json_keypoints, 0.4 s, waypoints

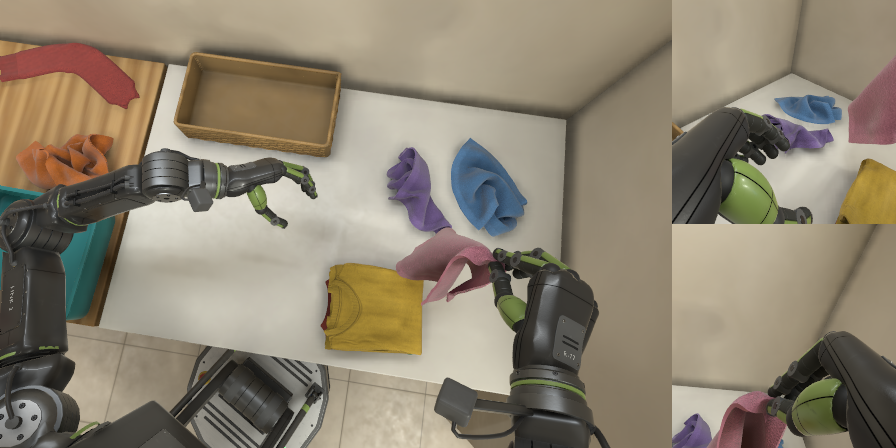R 605 -146 457, 37 37 -85, 91 6 42, 0, tips 17 40 125, 22 54 127, 4 49 125, -13 47 122, -28 49 109. L 534 145 238, -1 -71 -71, -99 9 -8, 60, tips 15 -9 124, 21 -84 125, 4 -84 125, -13 -84 122, -27 -87 109. Base. Camera 456 -12 897, 15 12 -98, 62 -79 0
{"right": {"points": [560.8, -189.7, 559.1, 595.9, -146.2, 452.5, 614.1, -144.9, 460.8], "thumb": [17.0, 40.0, 124.7], "index": [21.8, 54.0, 126.7], "middle": [4.3, 48.7, 124.7], "ring": [-12.8, 46.6, 122.0], "little": [-27.9, 49.0, 109.4]}, "left": {"points": [535.5, 229.8, 322.8, 494.6, 148.4, 235.0, 573.9, 141.0, 241.2], "thumb": [15.0, -9.4, 124.3], "index": [21.0, -84.2, 125.3], "middle": [4.0, -84.5, 125.1], "ring": [-12.6, -84.4, 121.9], "little": [-27.5, -86.9, 108.8]}, "base": [0.0, 0.0, 0.000]}

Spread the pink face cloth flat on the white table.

{"right": {"points": [559.4, -188.6, 559.8, 594.8, -145.2, 453.2, 612.9, -143.9, 461.6], "thumb": [23.2, 88.5, 91.9], "index": [17.6, 20.3, 108.6], "middle": [5.4, 35.9, 116.8], "little": [-27.7, 49.4, 109.4]}, "left": {"points": [534.5, 230.5, 323.0, 493.4, 149.2, 235.2, 573.2, 141.7, 241.6], "thumb": [15.1, -8.8, 124.2], "index": [20.9, -84.7, 125.2], "middle": [4.0, -84.5, 125.0], "ring": [-12.6, -84.6, 121.9]}, "base": [-29.9, 5.5, 0.236]}
